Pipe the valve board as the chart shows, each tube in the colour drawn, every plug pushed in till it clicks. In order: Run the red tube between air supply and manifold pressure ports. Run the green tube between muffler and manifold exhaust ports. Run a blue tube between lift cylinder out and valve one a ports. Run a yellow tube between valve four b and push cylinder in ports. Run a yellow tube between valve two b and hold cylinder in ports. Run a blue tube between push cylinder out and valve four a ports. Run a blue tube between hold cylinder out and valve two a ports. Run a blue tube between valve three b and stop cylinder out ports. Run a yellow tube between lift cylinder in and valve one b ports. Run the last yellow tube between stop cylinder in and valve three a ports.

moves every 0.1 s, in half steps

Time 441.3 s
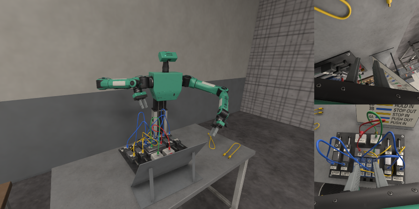C516 R477589525539583460431498427028e372553590 L613644512448571452526460412028e669576623

R519472481499502503500 L548508472513474523500
R519474481499502503500 L548508472515474522500e489514485
R519476481499502503500e520484464 L548508472515474521500
R516480484 L546508473515474521500
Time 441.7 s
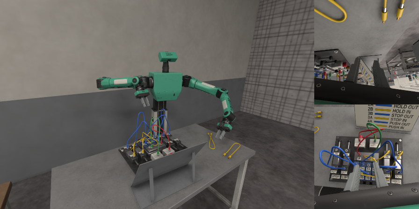C516 R481584520537583459431496428028e376551582 L623646506446568450549476416028e667579621

R515480487499502503500 L546508473513474523500
R513484488 L546508473513476523500
R513484488498500501500 L546512473515476521500
R510486491498500501500 L536528474512480517500
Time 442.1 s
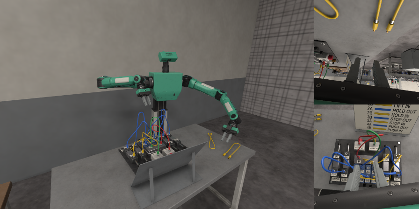C516 R484581517536584459430495429028e379549577 L633649499445564447566494425028e664584618

R508488493 L523544478509484514500
R507490496498502501500 L507548487504490507500
R505492496 L498538494
L497522499
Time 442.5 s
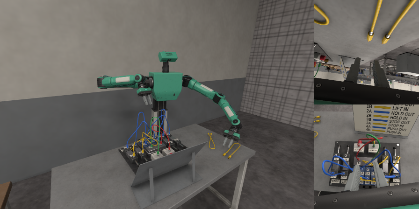C516 R485580515536583458430494429028e381548575 L635659496444563446570500428028e658591614

hold
L501498502500500500500
R501498504
hold
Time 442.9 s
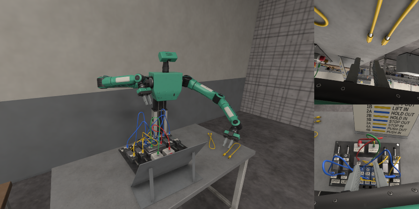C516 R485579515536583458429494429028e381548575 L635659496445563446570500429028e657591613

R501498502
hold
L497496503
R499498503
hold
